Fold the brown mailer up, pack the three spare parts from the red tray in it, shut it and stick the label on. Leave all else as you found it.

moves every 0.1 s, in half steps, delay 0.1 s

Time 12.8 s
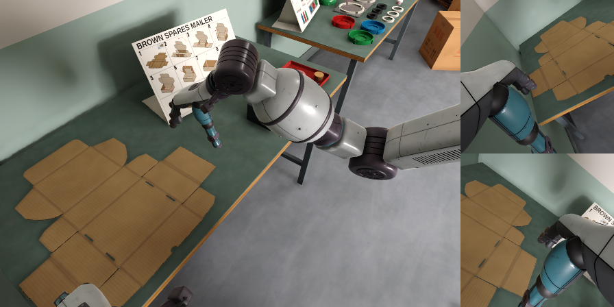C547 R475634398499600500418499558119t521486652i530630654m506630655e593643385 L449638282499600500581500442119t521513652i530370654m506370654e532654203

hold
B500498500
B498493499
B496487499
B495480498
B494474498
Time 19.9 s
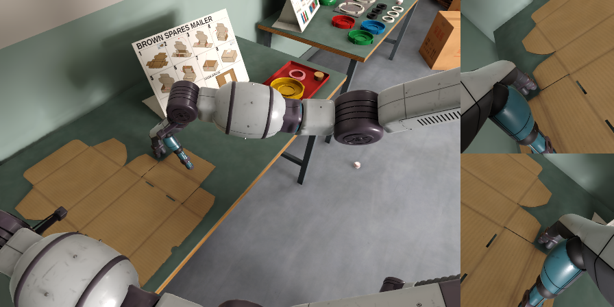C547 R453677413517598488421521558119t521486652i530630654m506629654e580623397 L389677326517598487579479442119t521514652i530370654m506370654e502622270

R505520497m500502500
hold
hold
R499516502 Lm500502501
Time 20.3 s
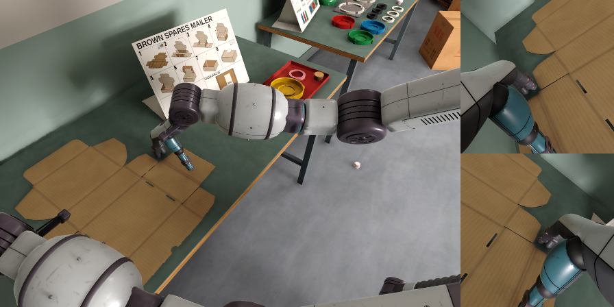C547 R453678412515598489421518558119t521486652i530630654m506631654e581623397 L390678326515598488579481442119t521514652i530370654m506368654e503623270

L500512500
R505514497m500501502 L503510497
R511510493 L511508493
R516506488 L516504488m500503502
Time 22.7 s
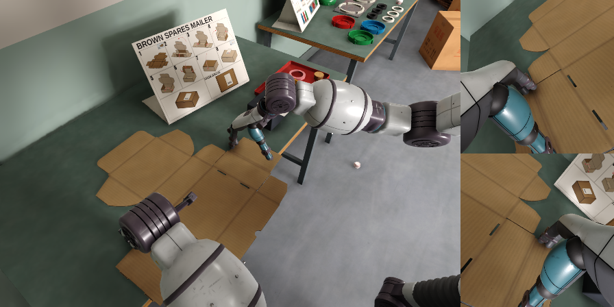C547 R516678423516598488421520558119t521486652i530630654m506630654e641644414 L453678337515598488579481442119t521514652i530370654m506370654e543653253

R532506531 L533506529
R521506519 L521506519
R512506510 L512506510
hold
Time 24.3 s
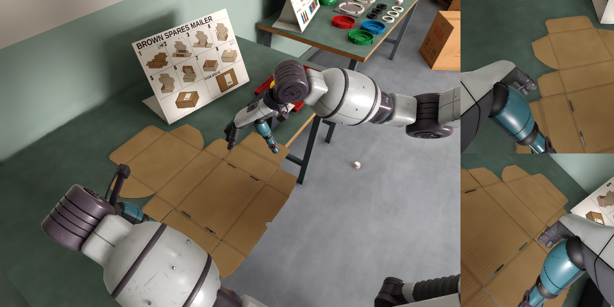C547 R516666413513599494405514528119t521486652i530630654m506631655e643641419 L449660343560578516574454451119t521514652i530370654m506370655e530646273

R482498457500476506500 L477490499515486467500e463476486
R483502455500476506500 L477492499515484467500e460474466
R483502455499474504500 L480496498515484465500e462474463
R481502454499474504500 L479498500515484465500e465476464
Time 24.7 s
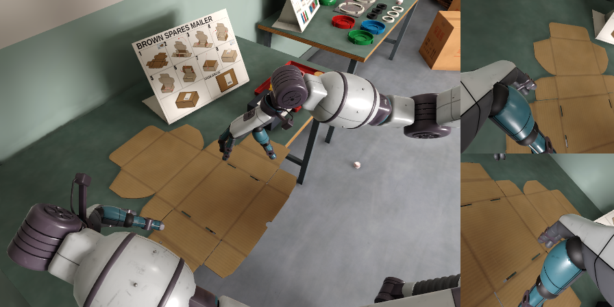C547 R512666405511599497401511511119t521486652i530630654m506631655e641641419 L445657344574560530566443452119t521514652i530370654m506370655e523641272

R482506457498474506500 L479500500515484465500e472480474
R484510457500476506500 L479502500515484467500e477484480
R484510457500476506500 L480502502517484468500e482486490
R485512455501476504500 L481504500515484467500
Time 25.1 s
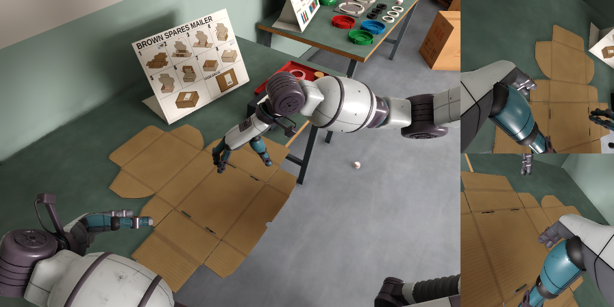C547 R509667396508600499401508493119t521486652i530630654m506631655e638641418 L441656345582537544556433451119t521514652i530370654m506370655e516636267

R485514455499474504500 L483508501515484465500
R483518455498474506500 L484512503515484465500
R482524457498476506500 L484518503515484467500
R486538460501478504500 L484530503515484467500
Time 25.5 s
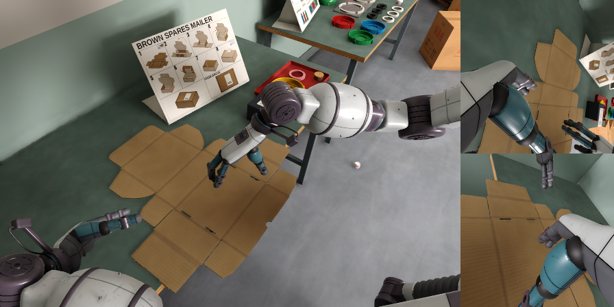C547 R505670387505600500403505475119t521486652i530630654m506631655e635641417 L438656346583511555544427449119t521514652i530370654m506370655e514634269

R488546465501480504500 L486540504514486471500
R494548479 L492532504509492480500
R498542493501496504500
R504526499506500513500
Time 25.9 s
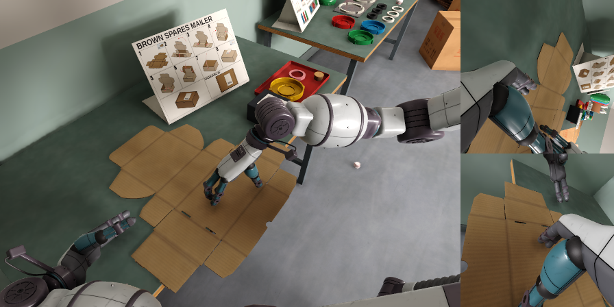C547 R503678380502600501407502463119t521486652i530630654m506631655e634642414 L435661347578490562534424445119t521514652i530370654m505370655e512632273

R510514495512500521500
R511510493517500526500
R511506493518500529500
R508508494517498526500
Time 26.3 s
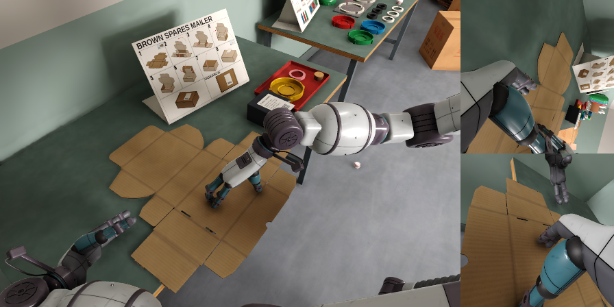C547 R503681379490599508408493462119t521486652i530630654m506631655e641645412 L435661347578490562534424445119t521514652i530370654m506370655e512632273

R508508496515498526500
R507510498514498523500
R507510498514500523500t501502501
R507512498514500523500
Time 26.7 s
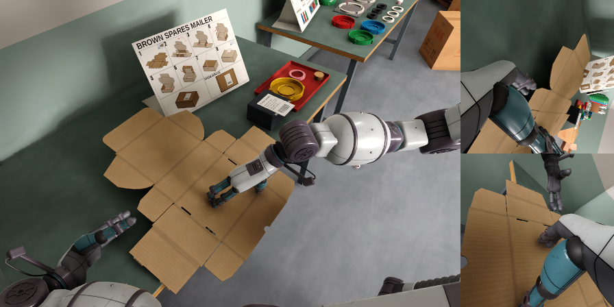C547 R504681379473595518410482460119t521485651i530630654m506631655e650648409 L435661347578490562534424445119t521514652i530370654m506370655e512632273

R504512499512498521500m499499500
R502512501508498515500t502502501
Rt502502501
Rt502503501
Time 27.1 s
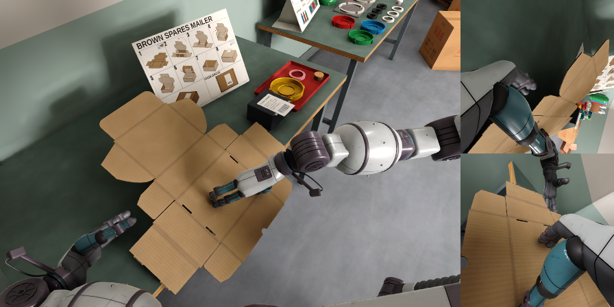C547 R504681378461589525413474458119t521485651i530630654m505631654e657650405 L435661347578490562534424445119t521514652i530370654m506370655e512632273

hold
Rm500498500
Rt503504501
Rt503504502
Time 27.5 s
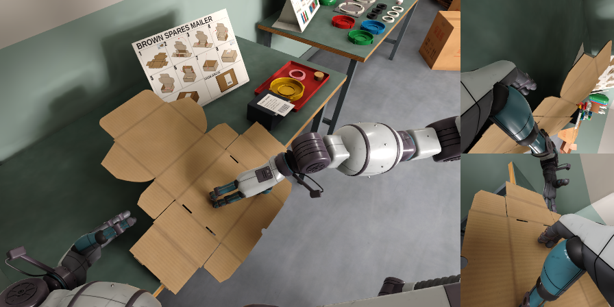C547 R504681378461588526413474458119t521485651i530630654m506631654e657650405 L435661347578490562534424445119t521514652i530370654m506370655e512632273

Rt503505502 L497500501
R499510504m500498501
hold
Rt503505502
Rm500497501 L499500502
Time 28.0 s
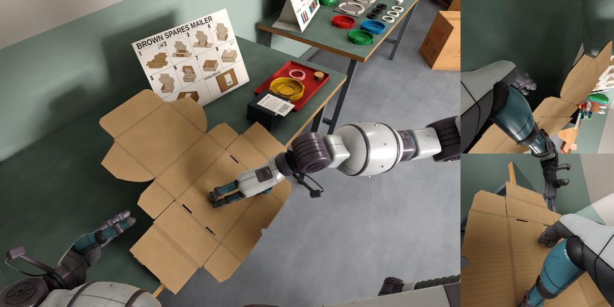C547 R505681378461588526413474458119t521486652i530630654m506631654e657650405 L435661347578490562534424445119t521514652i530370654m506370655e512632273

Rt503505502
L511502518503502499500
L530506550506506496500
Rm500497501 L547508576509508492500
L555506585511510493500
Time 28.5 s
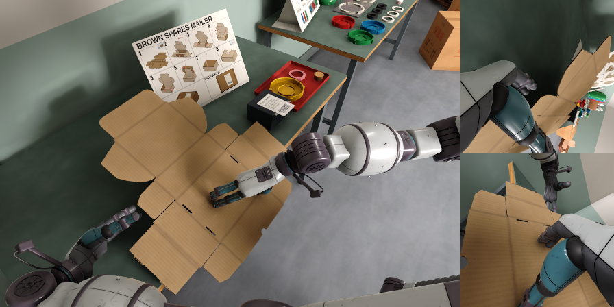C547 R505681378461588526413474458119t521486652i530630654m506631654e657650405 L439661352579487560531424442119t521514652i530370654m506370655e513633275

Rm500496501 L553506582511510493500
L553506582511510491500e514504542
R494510504495500496500 L542506566509508492500e507500523
R491510508488502484500 L523504535505504497500e503502505
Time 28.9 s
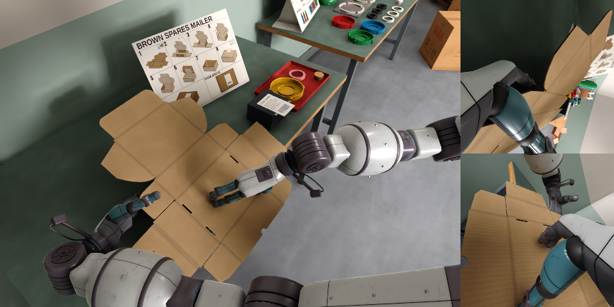C547 R505681378461588526413474458119t522486652i530630654m506631655e657650405 L450662369582478553523428435119t521514652i530370654m506370655e517635285

R489508509483502476500t502506502 L504500508
R489508509479502472500 L499500497501500503500
R489510509478502470500 L499500497
R489514509479502468500 L501498498501500503500
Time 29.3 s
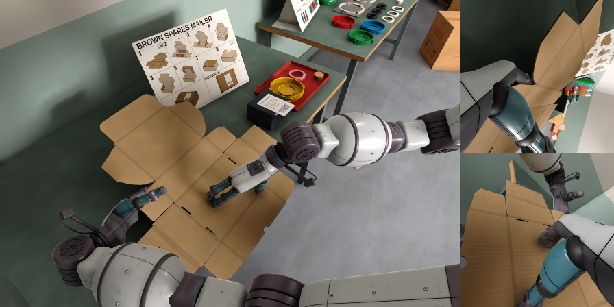C547 R504681379475596516410483461119t522487652i530630654m506630654e650647409 L452662371583477551522429433119t521514652i530368653m506370655e518635285

R490520512480502464500t501503501m499498501 L501498496i501503501
R493526510479502462500t500501500 L501496498503500503500i501505502
R493528508484502465500t500499500 L506494494506500506500m501501500
R496528505 L517490487510500514500i501506502
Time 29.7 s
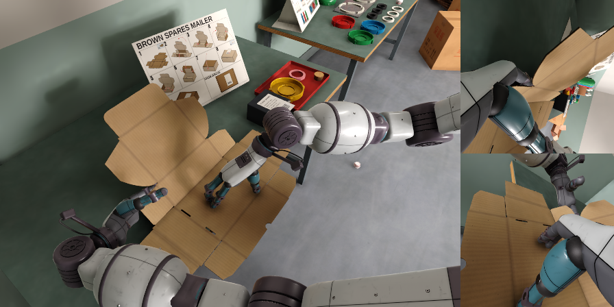C547 R502681379494600502408495462119t523490653i530630654m506629654e639644413 L453661370583478551523430433119t521514652i529368653m505366654e519636285

Rt499499500m498500502 L528490479513500517500i501505502m502505501
Rt499500500 L531488476517500520500m501506501e538536460
R505526504500502487500t499499500m498502502 L531490476519500521500i501503501m501507501e534532454
Rt499498499 L533494475519500521500m501509501
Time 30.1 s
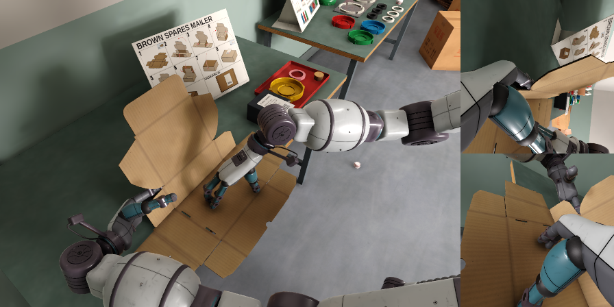C547 R502681379497600500407497462119t522489653i530630654m506628654e636643414 L458660366585485550532439427119t521514652i530372654m506365654e525642280

R503526505498500487500m498502502 L533498475519500521500m501510501
R503528505496500486500t499497499m498503502 L534504473519502521500i499498499m500511501
R503526505496502486500 L533506475520502521500i499497499
R501526504494502486500m499504501 L533510475520502523500m500510502
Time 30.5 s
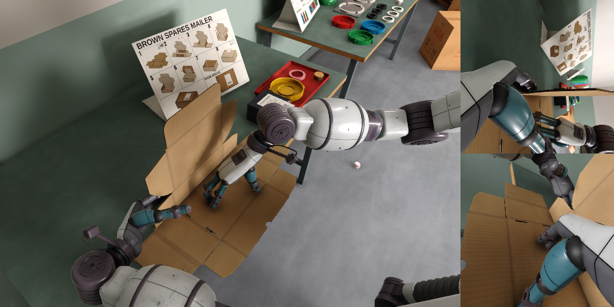C547 R502681380497600497408496462119t522488652i530630654m506628654e636643414 L465659361587493549541455421119t521514652i530373654m507368653e533648273

R501528504495500484500t499497499 L533516475518500523500
R500528506495500484500 L531518474518500523500e536518474
Rm499505501 L523518480514502515500m499506501e523512474
R501528503499502485500 L511512491508502507500m499505501e507504483
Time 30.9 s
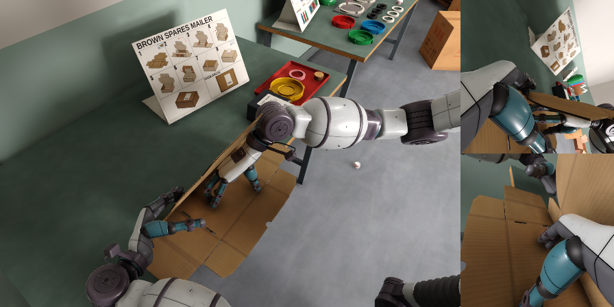C547 R502681380499600493407496462119t521486652i530630654m506629654e636643414 L472662356587502549547473416119t521514652i530371654m507371654e542652269

Rm498505501 Lm498506501
R501528503500500485500
Rm498506501
hold
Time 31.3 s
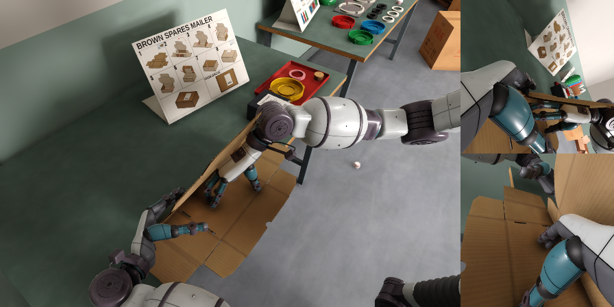C547 R502681380499600492407496463119t521485652i530630654m506629654e636643414 L473663355587503549548476416119t521514652i530371654m507370654e543653266

Rt501500500m498506501 L497504501497502497500
R502526501506500487500t501500500m498507501 L488500511490500491500m498506501
R503524499510500488500 L476494522485496482500
R501522498512502489500 L467492529480494477500
R499520497511502491500m498506501 L466492529478494476500
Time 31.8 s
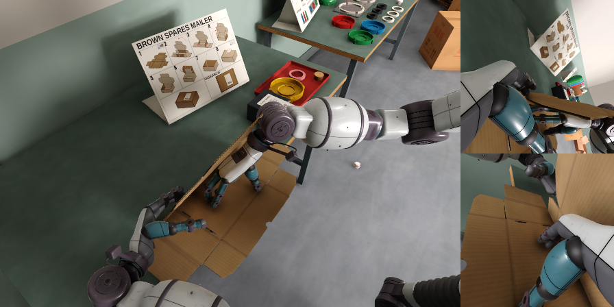C547 R502681380498600495407496462119t521486652i530630654m506630655e637643414 L471662357587501550548470417119t521514652i530371654m506374655e541652267

R498520499509500490500 L467498523478490483500m499500500
R499520502m498507500 L467504519477486486500m499498500
Rt500501500 L468508515476482488500m499497500
R499520502 L470506509478482491500m499497500
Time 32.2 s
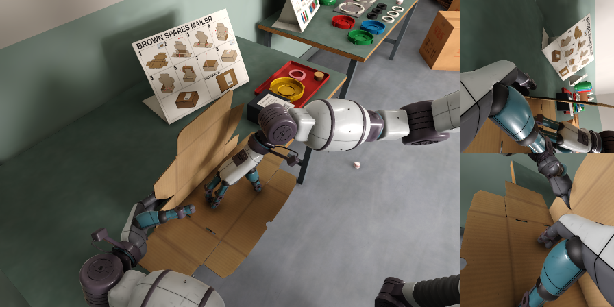C547 R502681380497600500407497462119t522485652i530630654m506630655e637643414 L465660362583497556548453426119t521514652i530371654m505374655e537650269

L476508484482486503500
L479510455484488516500m500499500
L480510437485490527500
L487504437485490527500m500501500
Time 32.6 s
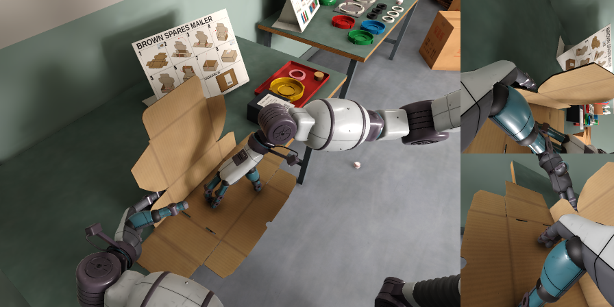C547 R502681380497600500408497462119t522486651i530630654m506631655e637643414 L460662360577505564555445438119t521514652i530371654m505369655e537650264

Rm498504499 L513484466484488512500
L538466500478486495500m500502500
L548458534478492483500
R501518503501502490500m499503500 L540462551480496479500m501503500e497502522
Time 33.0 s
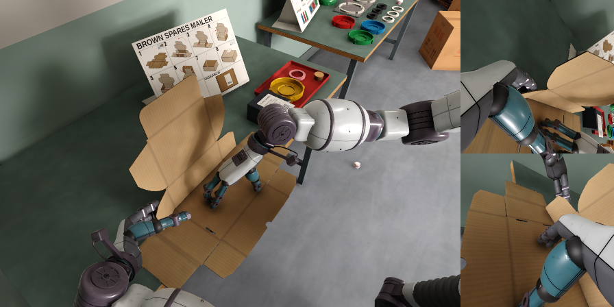C547 R502681380497600500407497462119t521486651i530630654m505632654e637643414 L461659353570521569566443450119t521514652i530371654m505368655e543652254

Rm499502501 L533474567479494481500m501503500
L528486576475488486500
Rm499501501 L524496581475486492500m501500500
Rm499501501 L520510576476486496500m500499500
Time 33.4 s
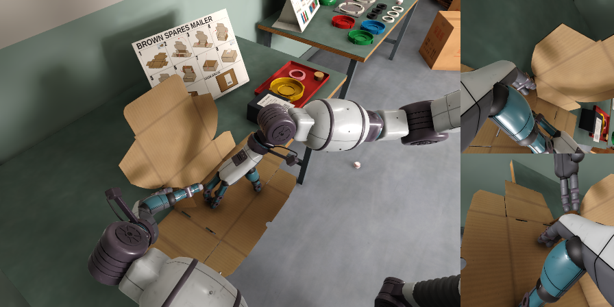C547 R502681380498600500407498463119t521486651i530630654m506632654e636643414 L468653364568523570561429464119t521514652i530369653m506371654e543653259

L511512552485492500500
Rm499500502 L502506521
Rm499499502
R500518500
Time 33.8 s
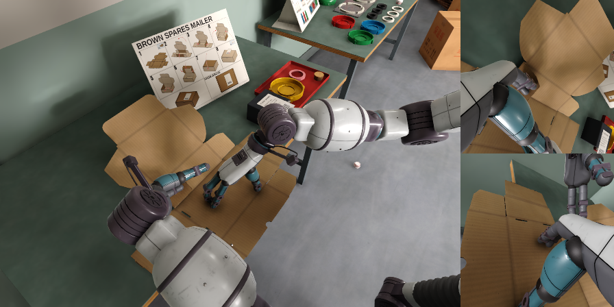C547 R502681380497600500407497463119t522486651i530630654m506633654e636643414 L471654375563530571562425476119t521514652i530370653m506370654e542653264

Rm499499501
Rm499499501
Rm499499501
L497506501
Rm499498501
